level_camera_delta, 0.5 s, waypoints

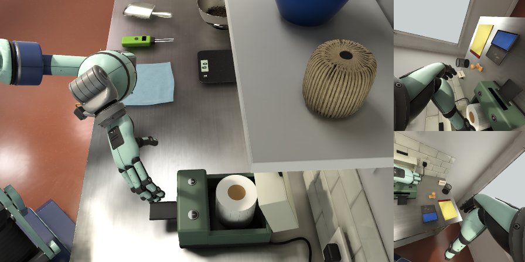R -417 515 335, 0 100 0, 73 0 -68, 96, tips 15 -12 123, 21 106 124, 4 106 125, -13 107 122. L -104 687 451, 65 76 3, -4 0 100, 96, tips 15 25 116, 21 -118 117, 4 -118 118, -12 -118 114. Camera 923, -2 78 63, 100 2 0

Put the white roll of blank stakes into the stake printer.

done
